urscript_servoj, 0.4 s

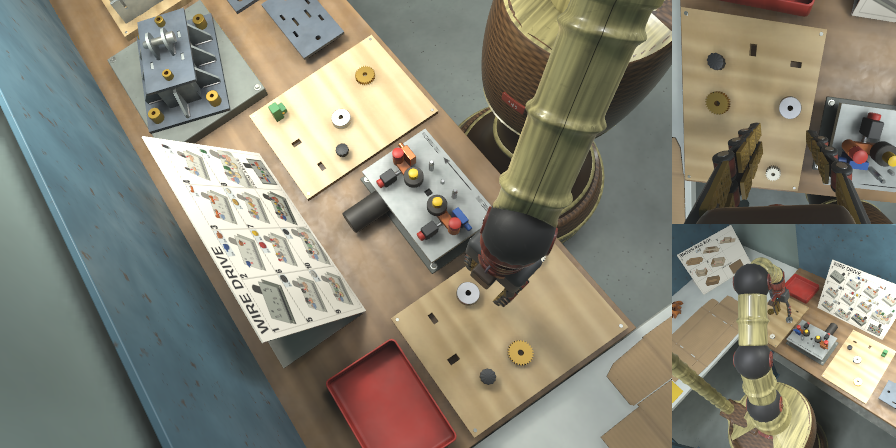R joints -24 19 28 90 0 43 24, 559 232 111, -1 -1 -100, 1 -100 1, 59. Torso joints 268. Camera 776 287 1007, -11 -33 -94, -72 68 -15
servoj([-0.4146, 0.3336, 0.4928, 1.5780, -0.0080, 0.7419, 0.4128])
rq_move(142)
set_torso([0.268])

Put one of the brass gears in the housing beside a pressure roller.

servoj([-0.5298, 0.5144, 0.4424, 1.3812, 0.0065, 0.7962, 0.4155])
